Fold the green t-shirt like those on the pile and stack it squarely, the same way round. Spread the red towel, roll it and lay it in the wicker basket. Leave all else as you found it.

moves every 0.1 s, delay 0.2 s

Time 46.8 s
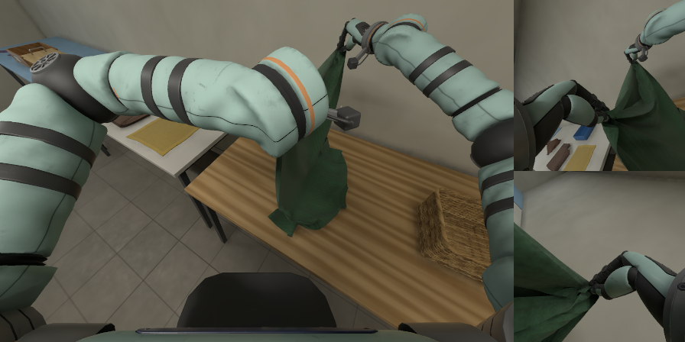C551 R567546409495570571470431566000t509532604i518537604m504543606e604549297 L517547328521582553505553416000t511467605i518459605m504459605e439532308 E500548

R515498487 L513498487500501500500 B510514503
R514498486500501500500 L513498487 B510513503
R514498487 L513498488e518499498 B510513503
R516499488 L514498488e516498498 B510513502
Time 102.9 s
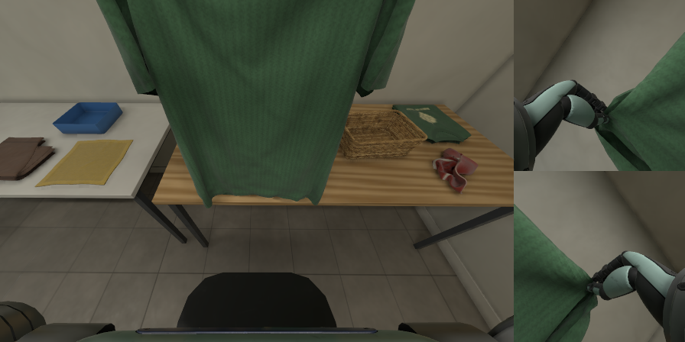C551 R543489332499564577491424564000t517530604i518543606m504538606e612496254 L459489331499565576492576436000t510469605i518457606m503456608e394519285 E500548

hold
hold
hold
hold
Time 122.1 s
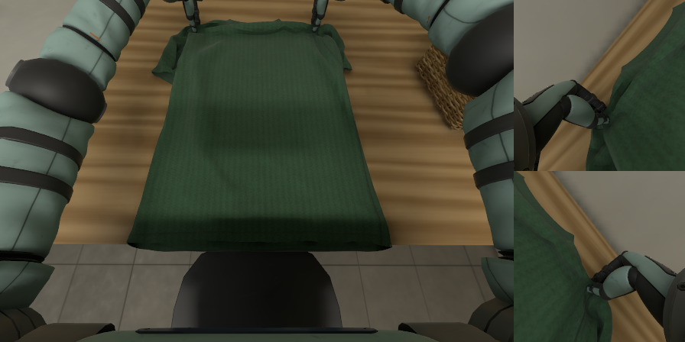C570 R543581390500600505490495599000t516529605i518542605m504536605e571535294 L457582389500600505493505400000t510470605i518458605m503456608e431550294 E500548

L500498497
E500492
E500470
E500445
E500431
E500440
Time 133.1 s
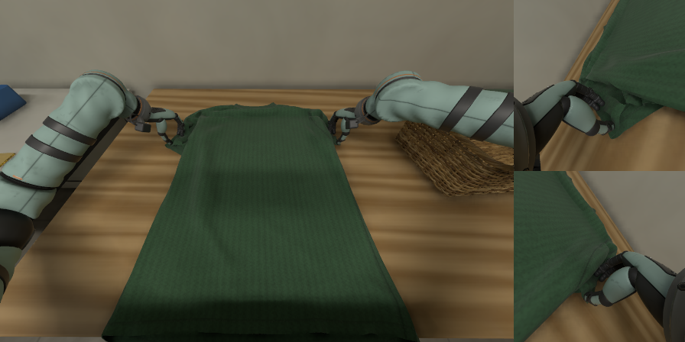C552 R561589352499600501478499597032t513517605i518562605m503561605e611536270 L439589351500600501455501411032t512483605i518439606m503439606e395571269 E500530

hold
hold
hold
Li500499501
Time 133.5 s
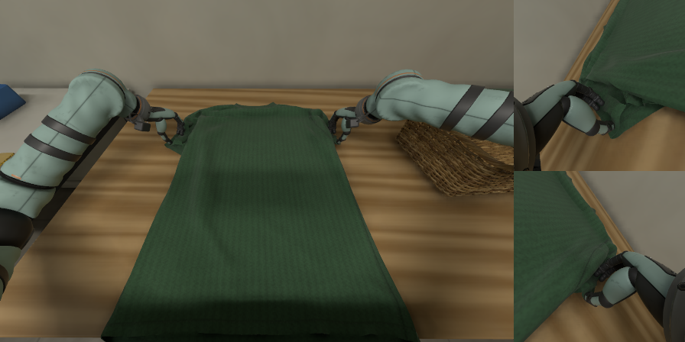C552 R561589352500600501478499597032t513517604i518561605m503561605e611535269 L439589350500600500455500411032t512483605i518438605m503439605e395570269 E500530

L500499499
R500500499
L500500499
R500500499 L500501499
R500501499
Ri500501500 Li501500500
L500501500
Lm500500501
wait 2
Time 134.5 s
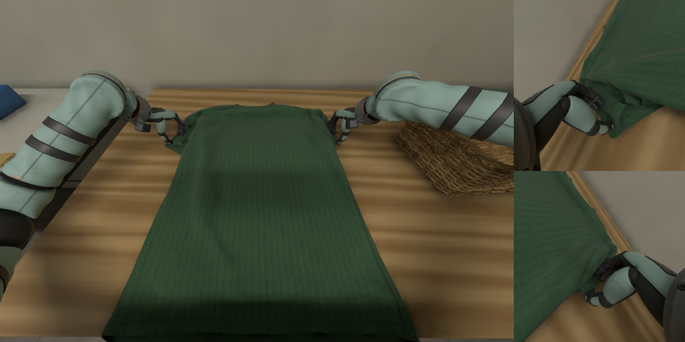C552 R561589352500600501478499597032t513517604i518562605m503561605e611536270 L439589351500600500455501411032t512483605i518439605m503439605e395571269 E500530

Ri500501501
Rt500504500i500496500m500495500 Lt500495500i500504500m500505500
R499501500 L501501500
R499501502i500495500m500495500 L502501501t500495500i500505500m500506500
Rt500503501i500495500m500495500 L501501502t500495500i500505500m500506500
R500501501i500496500m500495500 L501501502t500495500i500504500m500506500
R500501502t500504500i500495500m500495500 L501501501t500495500i500504500m500506500
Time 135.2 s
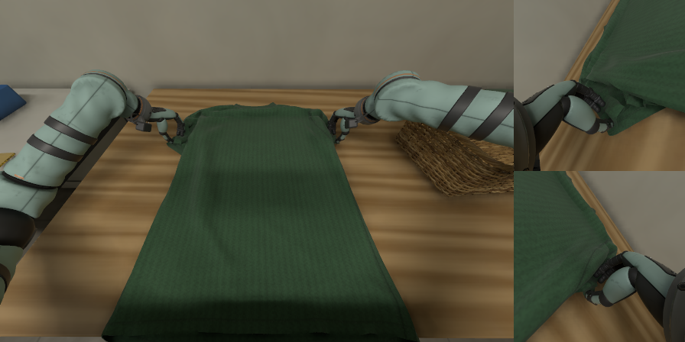C552 R561589353499600501478499597025t513520604i518559605m503557605e611536270 L439589351500600500455501411023t512479605i518442605m503443606e395571270 E500530

R499501502t500506500i500495500m500495500 L501501501t500495500i500504501m500506500
R499501502i500495500m500495500 L501501502t500495499i500504500m500506499
Rt500506500i500495500m500495500 L501501502t500494500i500505500m500506500
R500501502t500506500i500494500m500495500 L501501501i500506500m500506500
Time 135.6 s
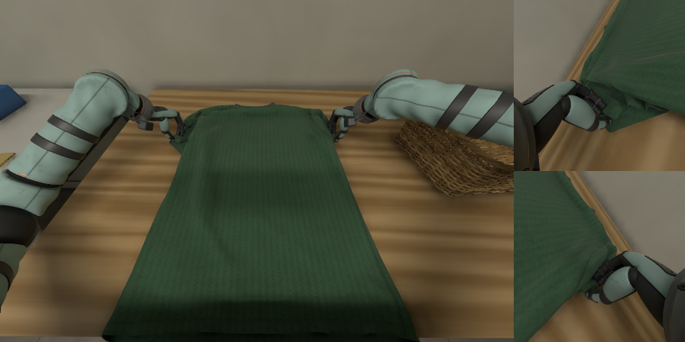C552 R560589354499600501478499597017t513523605i518554605m503551605e610536271 L440589352501600500455501411012t513473605i518447605m503450606e396571271 E500530

R500501502t500507500i500494500m500495500 L501501501t500495500m500506500
R499502502t500507500i500493500m500494500 L501502502t500493499i500506499m500507499
R499502502t500508499i500493499m500494499 L501502502t500492499i500507499
R500501502t500507499i500492498m500494499 L501501502t500497499
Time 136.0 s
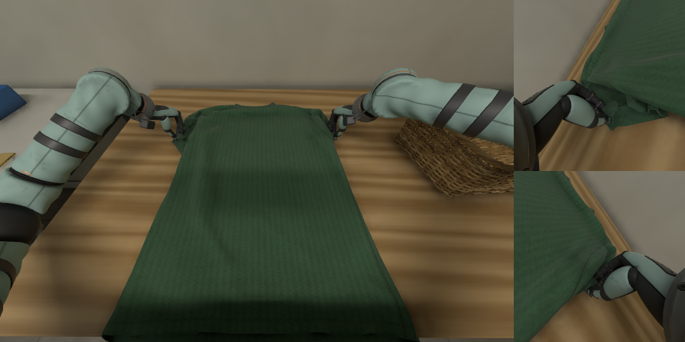C552 R560589355499600501478499597006t513528605i518549606m503545606e609536272 L440589353500600500455501411003t513470605i518452606m503457606e397570272 E500530

Rt501511497m500497499 Li500506499
Rt502525490i498485493m501494496 Lt500494499
Rt505537481i497477489m501490494 Lt501479493i498509496m501507496
Rt506538478i495476487m501490494 Lt503466485i497517491m502511494
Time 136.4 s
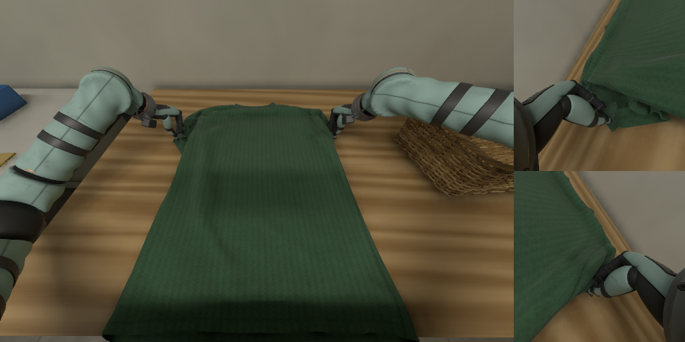C552 R560589356500600501478499597000t512529606i518545606m503539605e609537273 L441589354500600500455500411001t513472606i518457606m503460606e398570272 E500530

Lt505458476i497523486m503514491
R500501500t507534479i495476486m501491494 L500501500t506459477
Ri495475486 Li497523487
hold
R501498500499499500500m501491495 L500499500500501500500
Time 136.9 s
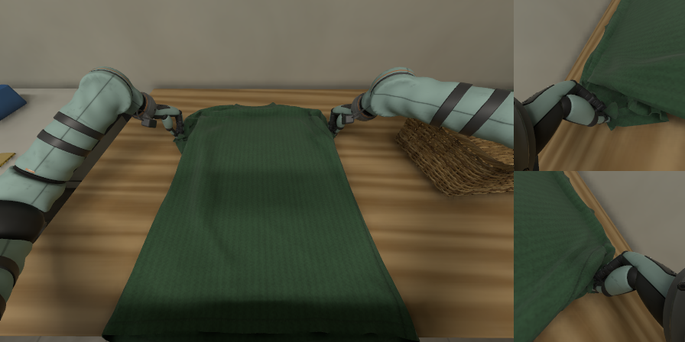C552 R560589356500600501478499597000t510536604i519543606m504536603e609537273 L441589354500600500455500411000t513469606i518458605m502460606e398570272 E500530

R501495500499497500500 L500495500500502500500
R502490501500495499500 L499490500500503500500
R504486501501492499500t507535479 L497486501500504500500
R507484501500490500500 L494484501500505500500
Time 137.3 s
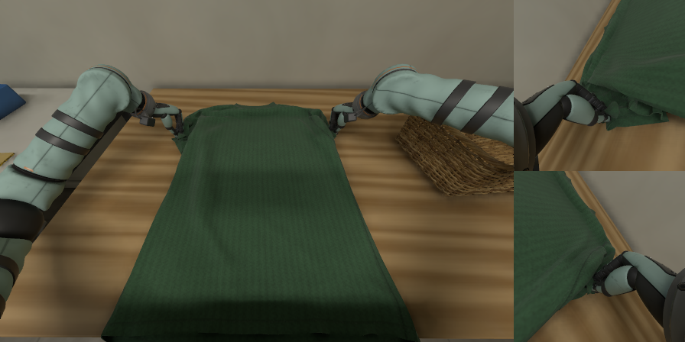C552 R560588356500600500475500597000t511536604i519543606m504536604e609536272 L441588354500600500453500412000t513468606i518457606m503461606e398570272 E500530

R509486502500490500500 L492485502501506500500
R510491504500489500500m501491494 L491491504501507500500
R511495505500489500500 L491495505500507500500
R510498505500489500500 L490497505500507500500
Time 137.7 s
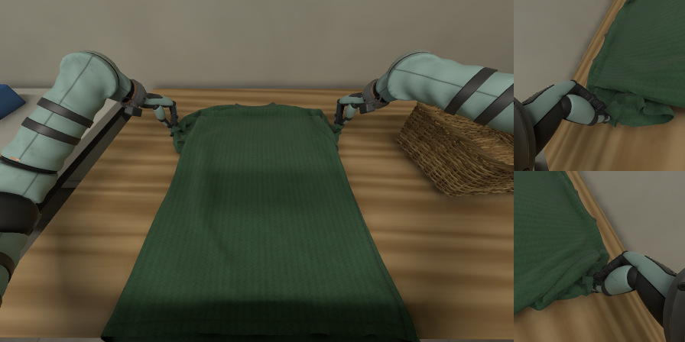C552 R563582357501600500460500592000t511536604i519543606m504536604e609536271 L438582355500600501445501416000t513468606i518457606m503461605e398566273 E500530

R510499506500489500500 L489499505500508500500m502513492
R511500507500489500500 L488500506500509500500
R512500508500489500500 L487499508500509500500
R514500509500490499500 L484500509500509501500
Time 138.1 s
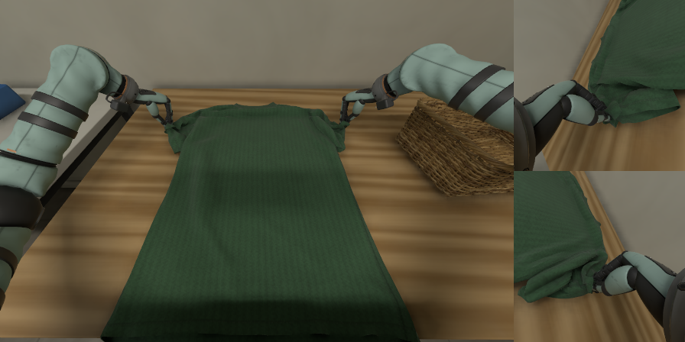C552 R568582360500600500445500584000t511536604i519543606m504536604e609538272 L433582358501600500436500423000t514468606i518457606m503461606e400565275 E500530

R515500510500490499500 L483501510500508501500
R515501511500489500500 L482501510500508500500
R515502511501490500500 L483501510500508500500
R514502510501492500500 L485502509501506501500
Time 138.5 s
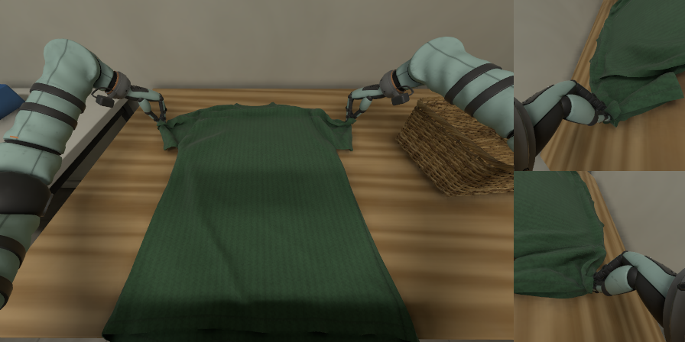C552 R575582365501600499432501574000t511536604i519543606m504536604e604542276 L426583363500600500426500433000t514468606i518457606m503461606e404561279 E500530

R512501508500493499500 L488502507501505501500
R507501504500495499500 L492501503500503501500
R503501498e458496515 L497499497500502501500e526469509
Re475498508 L500499494e515482504
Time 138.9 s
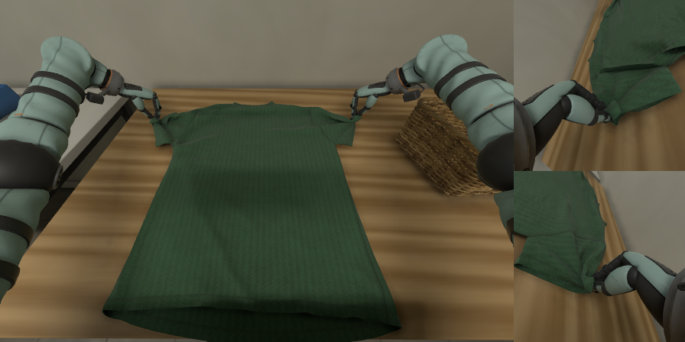C552 R580584370500600500423500564000t511536604i519543606m504536604e591544284 L420584368501600500420501440000t514468606i518457606m503461606e414550285 E500530

R499499494500500499500 Le506496502
R499499494
hold
hold
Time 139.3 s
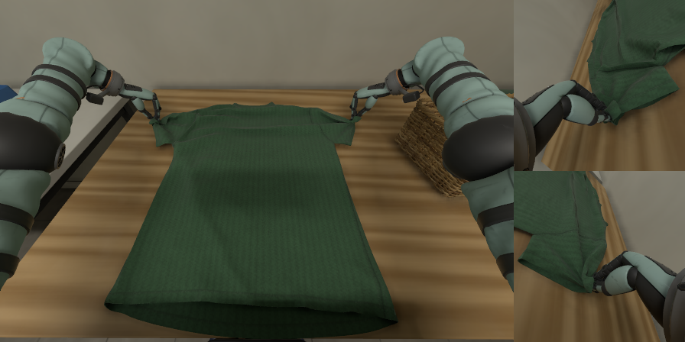C552 R581585371501600500422501563000t511536604i519543606m504536604e580542288 L419584368500600500419500441000t514468606i518457606m503461606e421541287 E500530

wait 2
L501498495
L502496496e488518497
L503492495501499500500e480528494
L506488493502498500500
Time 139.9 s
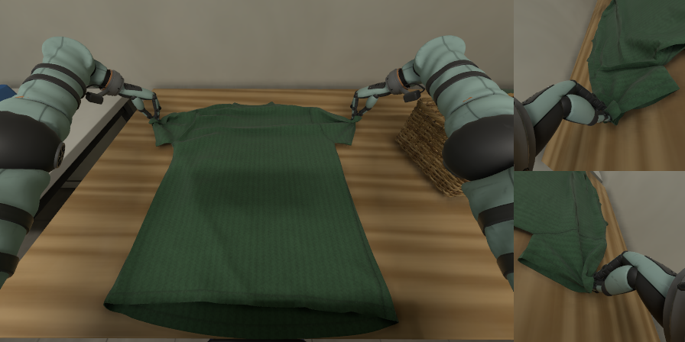C552 R581584371501600500423501563000t511536604i519543606m504536604e579542288 L419584368500600500419500441000t514468606i518457606m503461606e421541287 E500530

L509482493502498499500
L513477494503498499500
L517475495503498500500
L518477496503497500500
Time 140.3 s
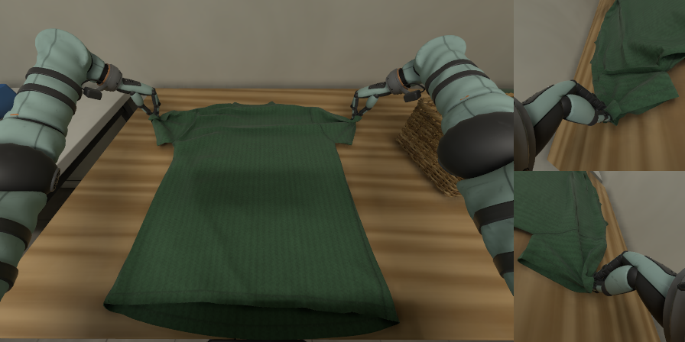C552 R581584370501600500423501563000t511536604i519543606m504536604e578542288 L421579367500600502421501439000t514468606i518457606m503461606e412551284 E500530

L519478497503497499500
L520479497503497499500
L521480498503497500500
L522481498503497499500
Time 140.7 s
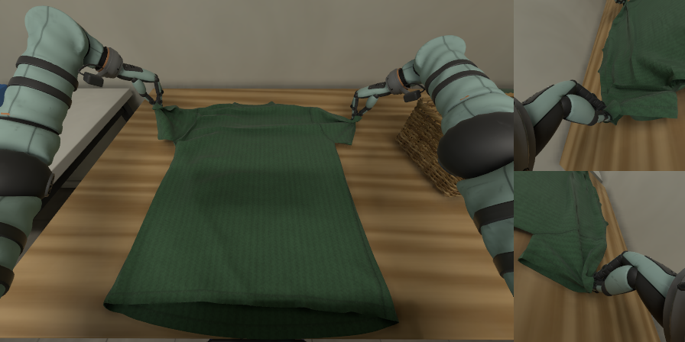C552 R581584370501600500423501563000t511536604i519543606m504536604e578542289 L429570367500600506423504436000t514468606i518457606m503461606e410553283 E500530

L522481498503496499500
L522482498502496499500
L523483498502496499500
L524484499502496499500
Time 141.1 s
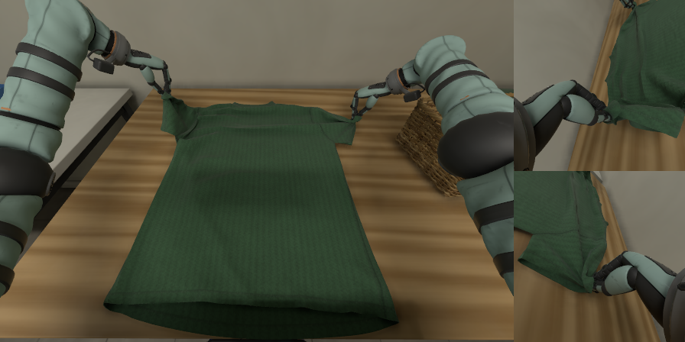C552 R581584370501600500423501563000t511536604i519543606m504536604e577542289 L438562367500599511427507432000t514468606i518457606m503462606e410552283 E500530

L525485499502497499500
L525486498502497499500
L525488498502496499500
L525490498502496499500
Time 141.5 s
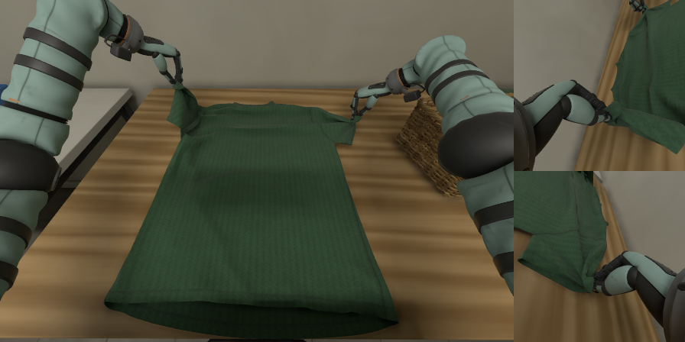C552 R581584370501600500423501563000t511536604i519543606m504536604e577542289 L449555367500599514431510428000t514468606i518457606m503462606e414550285 E500530

L526492498503496500500
L527496498502496500500
L528499499502496500500
L527502499502496501500
